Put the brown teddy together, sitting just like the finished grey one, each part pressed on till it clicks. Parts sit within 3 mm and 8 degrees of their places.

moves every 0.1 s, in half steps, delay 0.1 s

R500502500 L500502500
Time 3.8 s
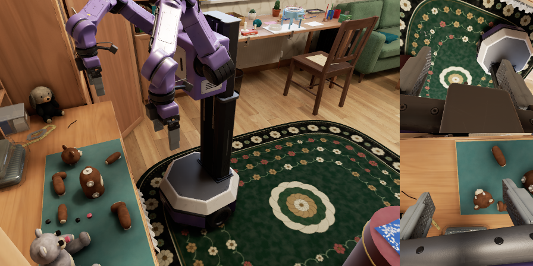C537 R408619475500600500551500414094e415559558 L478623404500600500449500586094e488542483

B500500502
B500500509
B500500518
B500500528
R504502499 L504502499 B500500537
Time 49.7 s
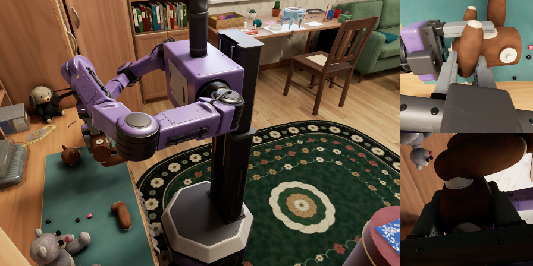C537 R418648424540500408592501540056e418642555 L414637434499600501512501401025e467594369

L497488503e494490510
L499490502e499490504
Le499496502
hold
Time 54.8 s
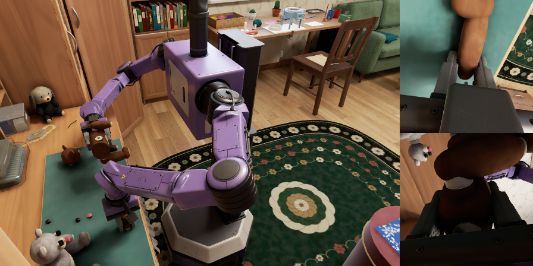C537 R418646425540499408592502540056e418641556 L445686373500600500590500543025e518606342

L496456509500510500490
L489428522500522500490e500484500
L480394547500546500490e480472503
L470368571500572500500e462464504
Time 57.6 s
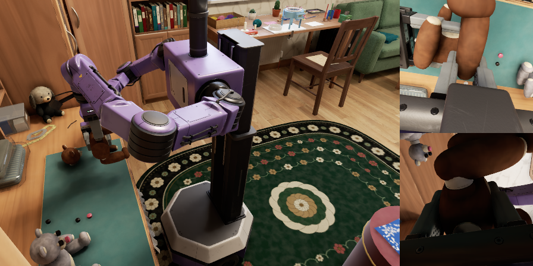C537 R418646425540499408592502540056e418641556 L420633422499600500537500407026e477588360

L500512500500500500490
L500508500500498500490
L500504500500500500490
hold
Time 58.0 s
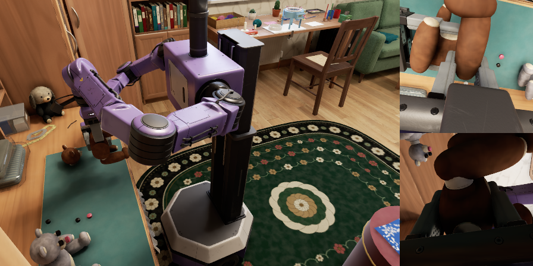C537 R418646425540499408592502540056e418641556 L420635422499600500537500407030e477589360

L502504499500500500500
hold
L500504500
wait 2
L501510502
L499518504
L498524507
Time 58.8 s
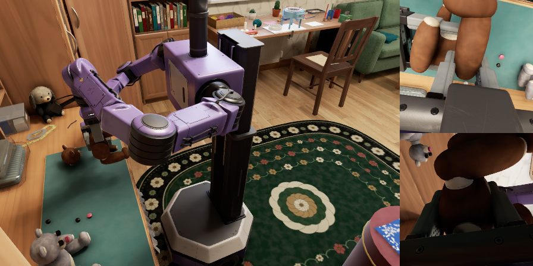C537 R418646425540499408592502540056e418641556 L420635422499600500537501407031e477589360

L498530507
L498534509
L498540509
L499542511
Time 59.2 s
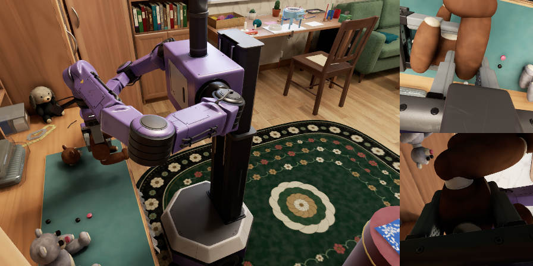C537 R417648425540501408592502540056e418641557 L420637423499600500538501407031e476590360

L499544511
L499540511
L500534508
L502522506e494512502
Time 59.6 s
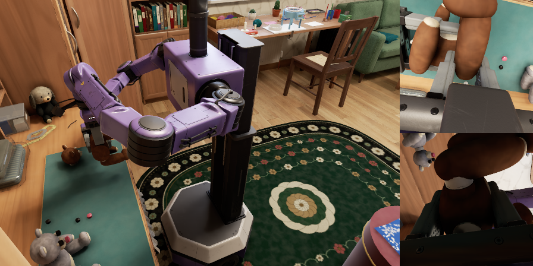C537 R417650426539502408592502539056e418641557 L419639423499600500538500407032e476591361

L505510503
L506500498
L505492496
L505486495
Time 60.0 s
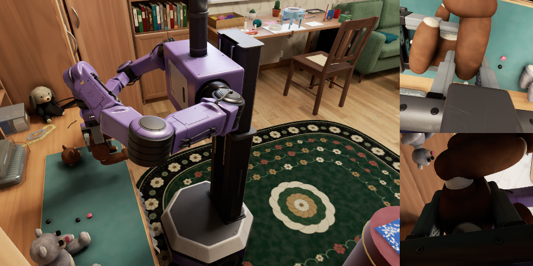C537 R417648426540501408592502540056e418641557 L420637423499600500538500407031e476591360

L505482495
L503486497
hold
hold
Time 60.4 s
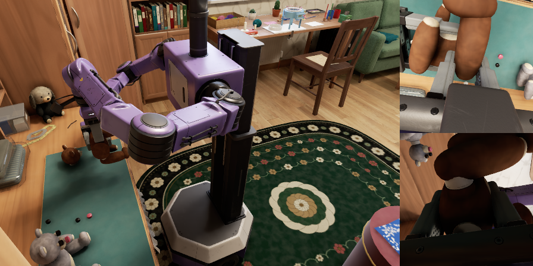C537 R418646425540500408592502540056e417641556 L420635422500600499538499407031e476589360

hold
hold
L500502500500500500500
hold
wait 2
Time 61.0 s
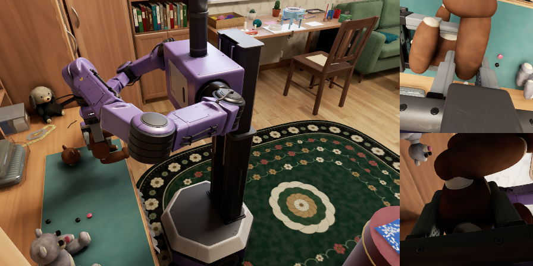C537 R418646425540499408592502540056e417641556 L420635422500600499538499407031e476589360

hold
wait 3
L500502500500500500515
hold
hold
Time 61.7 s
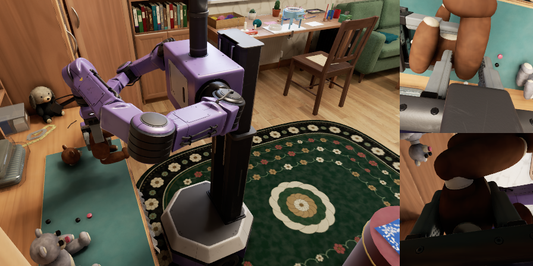C537 R418646425540499408592502540056e418641556 L420635422500600499538499407047e476589360

hold
L501496502
L501472502502500501500
L500448500
L499446498
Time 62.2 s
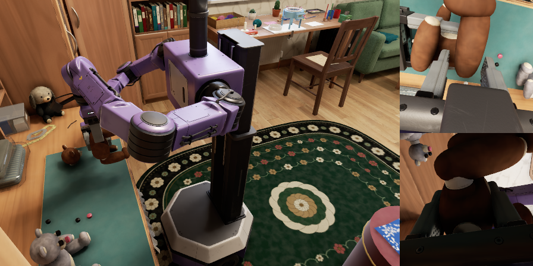C537 R418646425540499408592501540056e418641556 L420633422500600499538499407046e476588361

L496462495500494500500
L485490481500480500500
R499504498502500501500 L468516465500462500486
R498510492512500505500 L445552443502440499500e498520494
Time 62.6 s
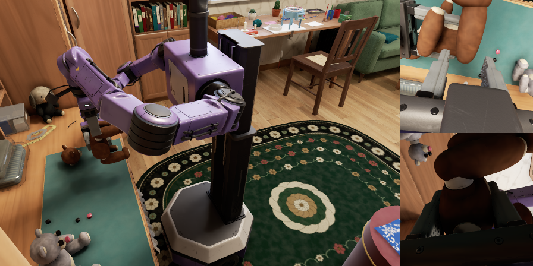C537 R418646425540499408592502540056e418641556 L419627421499600499542500409042e478584361

R496518485527498513500 L427584423502420499500e492534494
R493530473551496526500 L414612407500404500500e486546495
R487544462573496538500 L408626399500396500500e480548501
R482552457589496546500 L408630399500396500500e477548506
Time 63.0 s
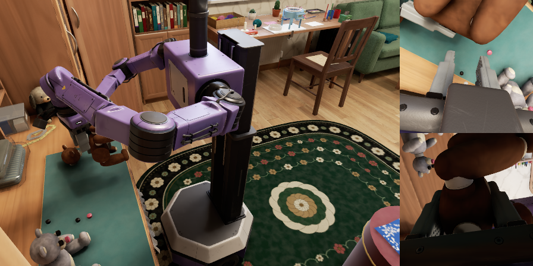C537 R418649422541516410591502542056e414636554 L408639410500600500575500434032e477588360

R476558459599496552500 L408630399501396502500e469548515
R470556465604496554500 L408630399499396502500e461550525
R464554468607496556500 L405632397499394502500e454556536
R460550469609494557500 L411626402498400501500e452560544
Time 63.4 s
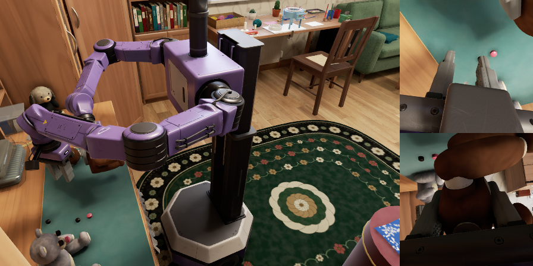C537 R415659415532572438588503548056e403601530 L392661393501600501599499490032e470598364

R462546469609492557500 L420614412499408502500
R467546472599492550500 L438590432499428502500
R479548477582494542500 L455566450499448502500
R489556484555496526500 L474538472499470502500
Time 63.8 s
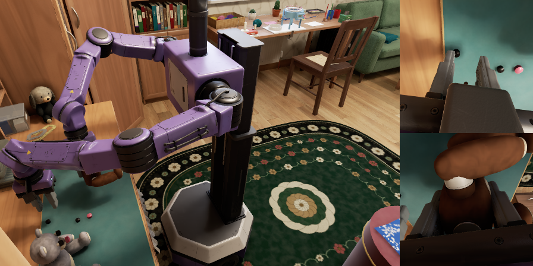C537 R409666411511598482585500552056e409587504 L382675381501600501596499529032e465605370

R499564490533498516500
R503564495
R503554497
R502538499
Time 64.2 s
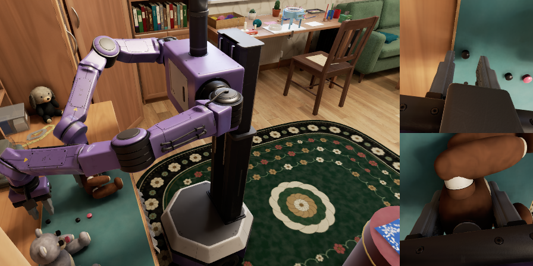C537 R408675409502600501585498553056e418589487 L380678379500600500593500538032e462608373

R502524499
hold
R502508499500500500538
L500502500
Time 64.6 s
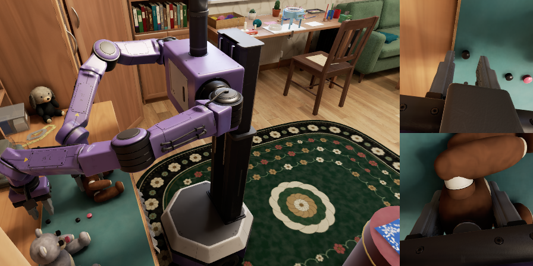C537 R408678409502600501585498553056e418592485 L380678379500600500593500538032e462608373

R502504499500500500500
R500502500
R500500500
R500492500
R500480500
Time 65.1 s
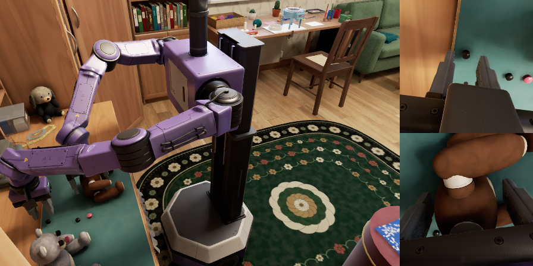C537 R408679409502600501585498553094e418592485 L380678379500600500593500538032e462608373

R500460500
R497440503500502500500
R491424511500510500500
R482418524500522500500
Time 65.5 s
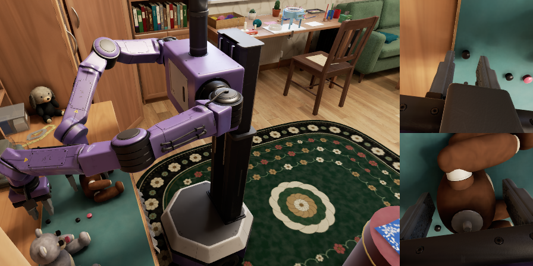C537 R408674409502600501585498553094e418589486 L380678379500600500593500538032e462608373

R465430545500542500500
R446450569500562500500
R428476592501586502500
R415494613501604502500
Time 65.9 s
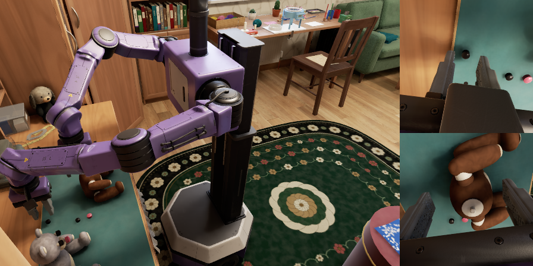C537 R404662414502600500593498537094e416582493 L380678379500600500593500538032e462608373

R404506626501618502500
R403510630501620502500e478474599
R417512614501604502500e487478582
R438512590502584499500e514454538
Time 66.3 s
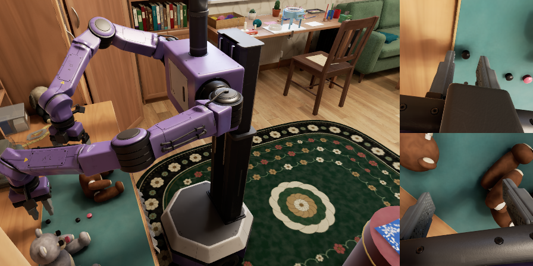C537 R390662432501600500598499481094e411578508 L380678379500600500593500538032e462608373

R451510570502566499500e542430493
R461506554502552499500e553422467
R466502541501540502500e550436463
R476500527499526502500e535458476
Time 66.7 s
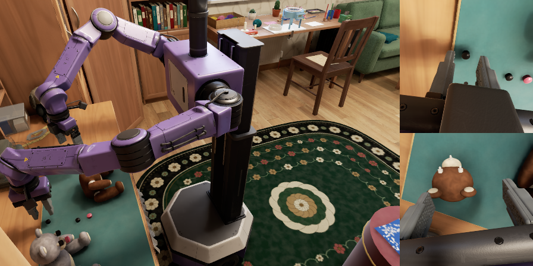C537 R381664445501600500582499443094e414570511 L380678379500600500593500538032e462608373

R485500514
hold
hold
hold
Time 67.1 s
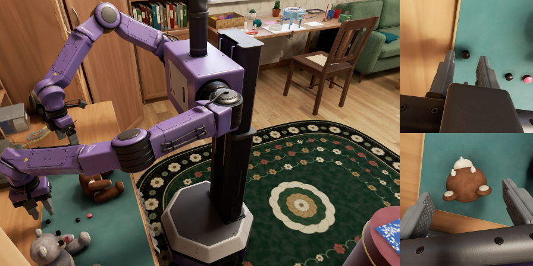C537 R378663448500600499576500434094e418565508 L380678379500600500593500538032e462608373

hold
R497516497
R494534493
R489560489e490530472
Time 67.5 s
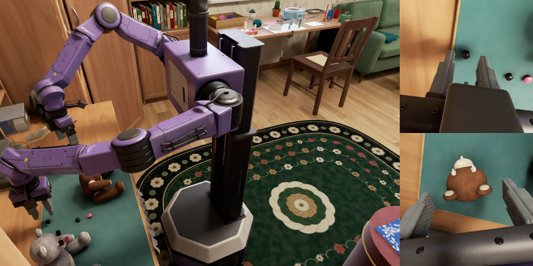C537 R378664448500600499575500434094e418565507 L380678379500600500593500538032e462608373

R488578487e490540463
R491584488e491540461
R495578495e493536469 L500504500
R498558499 L501514502
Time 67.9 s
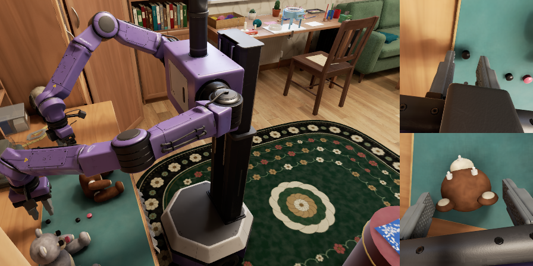C537 R376675446500600500576500434094e417571503 L380678379500600500593500538032e462608373

R500538500500502500460 L501528502
R500520500500500500460 L501542502
R500510500500500500460 L501548502
R500500500500500500490 L498544501
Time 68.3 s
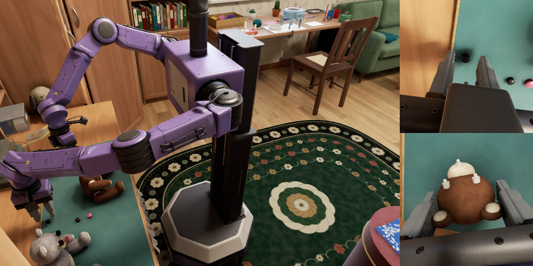C537 R376680446500600500575500434076e416575500 L380682379500600500593500538032e462610373

R500488500500498500490 L498532501
R504474499496488499490 L498520501
R509458495491474498490 L500510500500500500468
R518456491482452497490
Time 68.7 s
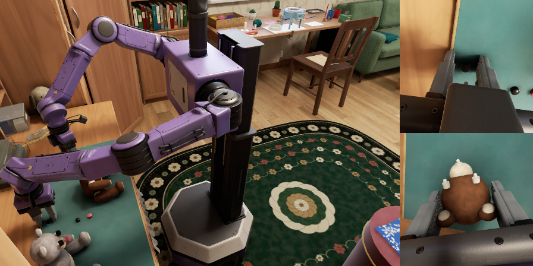C537 R376678446500600499577499436065e416575500 L380686379500600500593500538032e461612375

R523458487474432497490 L500500500
R529468484466410499490 L500492500
R534474480457394503490 L501482502
R539476477453386509490 L510460514
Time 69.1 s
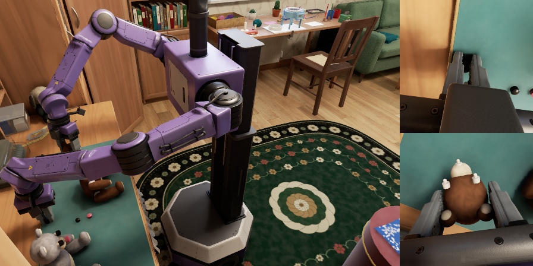C537 R380671444505599484597491475058e413572513 L380685379500600500593500538013e461612375

R543478476448382514490 L521440532
R543476476444382522490 L540416564e528436459
R542476478441384527500 L559402594e538424456
R540476479439388533500 L575394616e537416463
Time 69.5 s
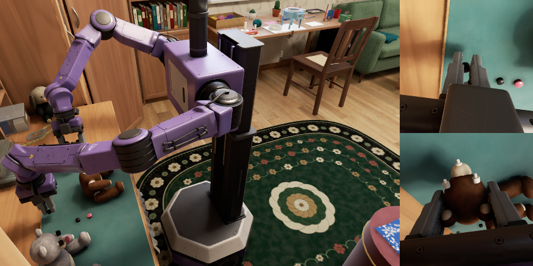C537 R387668440514592463592501538057e408578528 L384675387499600500593501538013e465604369

R540476481436392538500 L585394630e534416474
R538476481436398545500 L591394637e526416489
R538476481435404549500 L594396640e521416500
R538476481432408554500 L598392645e514412515
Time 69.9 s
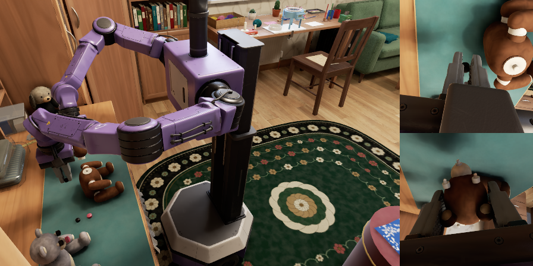C537 R393664437521581446561532572057e406586538 L395660404499600500593501538013e469595366

R538476481430412561500 L598392645e511410526
R538474481425416566500 L594398638e509414533
R538472481422420571500 L584410624e506422538
R538472481421426576500 L566432596e504438536
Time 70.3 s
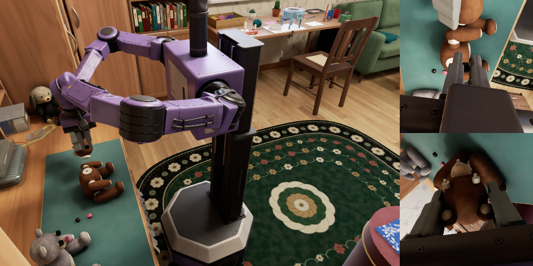C537 R399660434528566430509571570057e405598548 L409644425499600500593501538013e471582368

R539474483420430580500 L546452568e502456529
R539474483418438585500 L528472540
R539476483416444587500
R539480483415452590500
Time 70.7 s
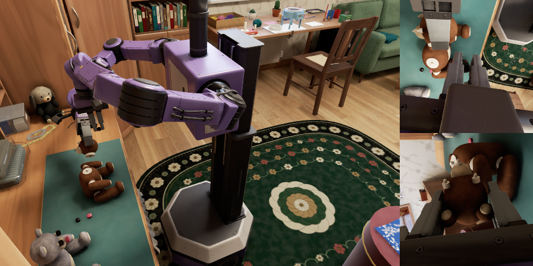C537 R405656431533545417456585529057e408612555 L417636436500600500593500538013e472574373

R541482483415458592500
R539486485417466591500
R539490485419474589500
R536492488422482586500
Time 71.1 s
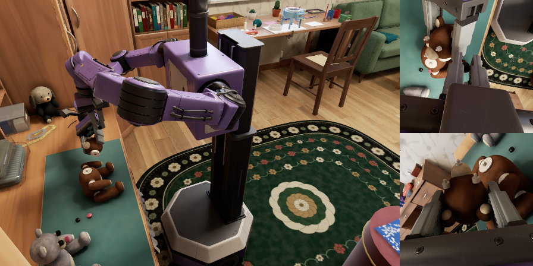C537 R411653429536523410420557482057e412628558 L417635437500600500593500538013e472574373

R534494489428486578500
R526494491441492564500
R519496493457496547500
R511500495473498528500
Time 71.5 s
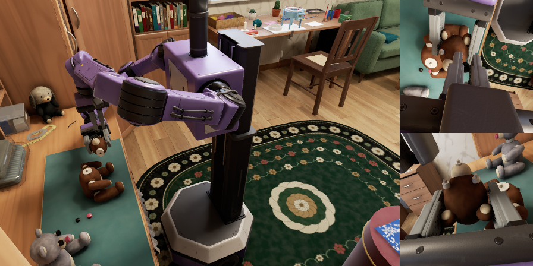C537 R416651427538503407408508462057e420644558 L417635437500600500593500538013e472574373

hold
R502502499
hold
hold
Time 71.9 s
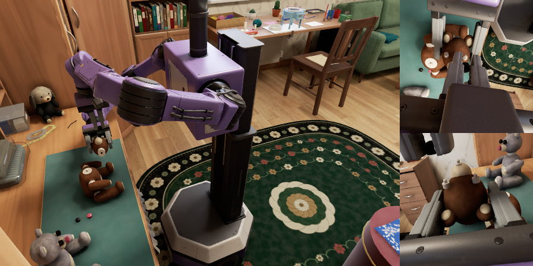C537 R417651426538499408408500462057e422647557 L417635437500600500593500538013e471574373

hold
L501514498
L503528495
L504540491
L504544491
L502536493
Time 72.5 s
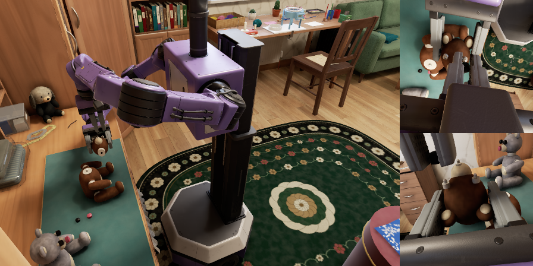C537 R417651426538499408408500462057e422646557 L417638436500600500593500538013e471575372

L501526498498500501500
L502516499
hold
hold
